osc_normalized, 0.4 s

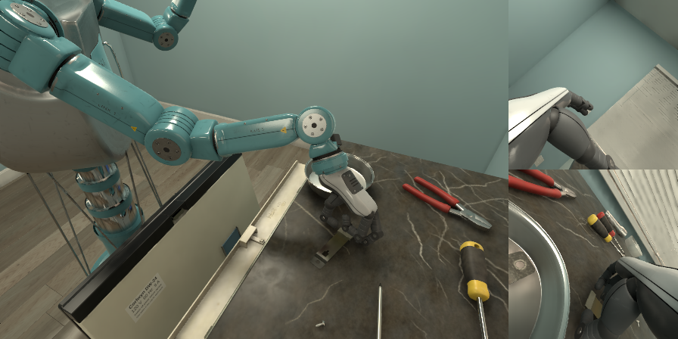R 550 -553 64, -18 -11 -98, 47 -88 2, 24, tips 16 19 107, 16 74 108, 6 43 74. L 566 111 507, 1 -100 9, -100 -2 -8, 96, tips 15 12 123, 21 -106 124, 4 -106 125. Camera 293 -885 546, 19 76 -62, 96 -28 -4

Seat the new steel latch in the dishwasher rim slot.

[0.002, -0.002, -0.023, 0.000, 0.000, 0.000, 0.54, 0.007, 0.014, 0.000, 0.008, -0.020, -0.002, 0.000, 0.000, 0.000, 0.000, 0.000, 0.000, 0.000, 0.000, 0.000, -1.00, 0.000, 0.000, 0.000, 0.000, 0.000, 0.000, 0.000, 0.000, 0.000]
